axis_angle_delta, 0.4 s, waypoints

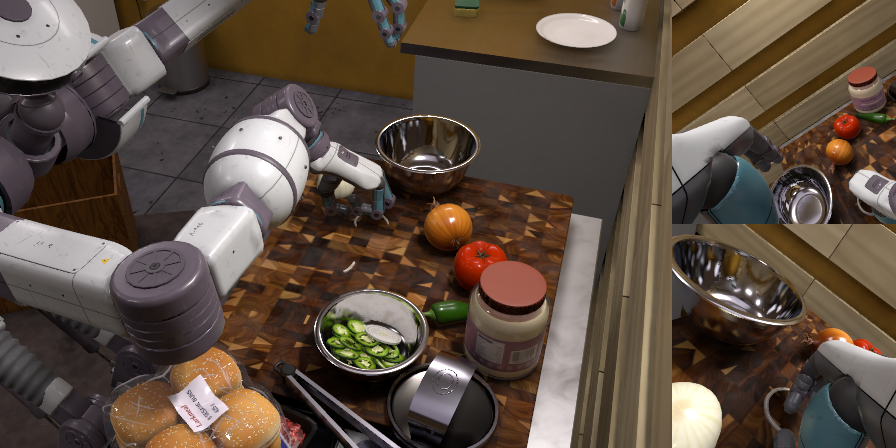R 641 194 49, 0 0 -100, 98 19 0, 10, tips 24 37 133, 26 80 135, 8 54 93. L 597 303 363, 0 0 -100, -100 0 0, 119, tips 21 14 152, 30 -130 154, 6 -130 154. Camera 985 -809 920, -28 72 -64, 94 34 -2

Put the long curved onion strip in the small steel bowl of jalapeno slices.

right position: -0.1 0.0 -1.5; gripper: 1.0; thumb: 0.0 -0.1 0.0; index: 0.0 0.0 0.0; middle: 0.0 0.0 0.0
left position: 0.0 0.0 0.0
